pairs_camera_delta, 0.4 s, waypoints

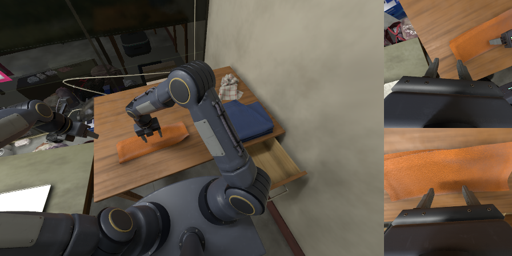R -205 50 745, 6 58 82, 93 -33 17, 71. L -436 31 601, 4 31 95, 99 14 -8, 45. Base. Head -17 57. Camera 1504, 0 -54 -84

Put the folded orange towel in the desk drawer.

R: position x=-10 y=-11 z=+3 rotation rx=+1.7 ry=-1.5 rz=+1.6 | L: position x=+0 y=+0 z=+0 | base forward=+0 left=+0 turn_left=+0.0
